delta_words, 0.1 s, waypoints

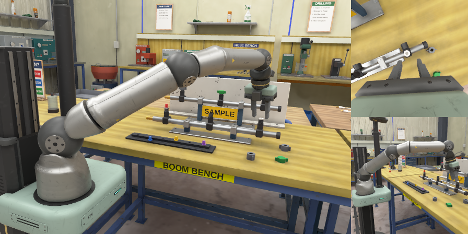R 349 239 1001, 19 96 19, 78 -3 -62, 40. Base. Camera 372, 1 25 97, 100 -4 0

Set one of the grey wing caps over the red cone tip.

R left 31 down 26 near 65 tipnear 7 ccw 14 tipleft 3 close 1 B500500500
